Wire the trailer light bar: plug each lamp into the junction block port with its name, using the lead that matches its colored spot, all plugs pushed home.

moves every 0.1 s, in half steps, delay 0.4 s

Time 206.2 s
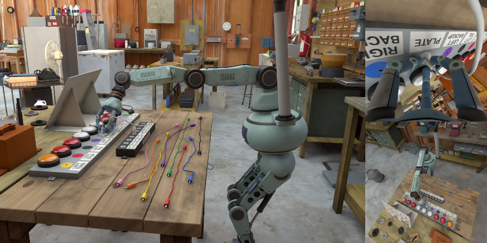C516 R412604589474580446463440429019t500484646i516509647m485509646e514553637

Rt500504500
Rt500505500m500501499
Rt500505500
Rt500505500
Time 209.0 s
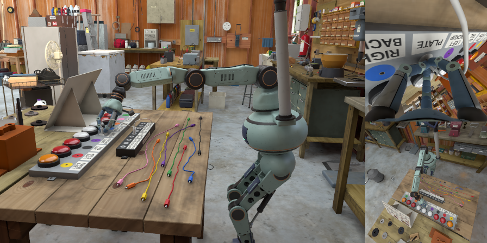C516 R412606590473579445464439429002t500501643i510507646m490508646e514554637

Rt500514491i474484480m525483480
R499520494
R499514497t500505495i481488486m518487486e501472498
R502508501t500489502i495496496m504495496
R504500505t500479504i506503500m493502500
R508494510t500480504i508505501m491504501
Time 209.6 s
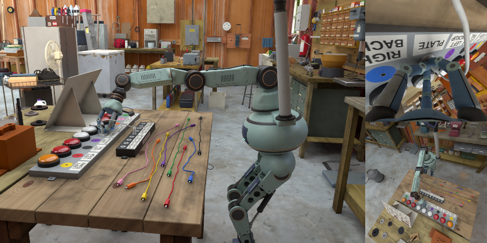C516 R412606590473579445464439429003t500503642i511507646m490508646e514556637

R507484512t500483504i509506502m491505502
R507486512t500486503i505503501m495503501
R503490509t500489502i501501500
R501494506t500492502m501500500
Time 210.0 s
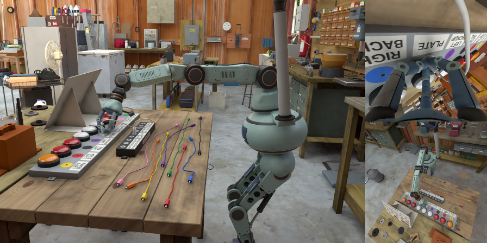C516 R412606590474580446464440429008t500492643i512507645m488507645e514544638

R501496503m501500500
hold
hold
Rt500499501
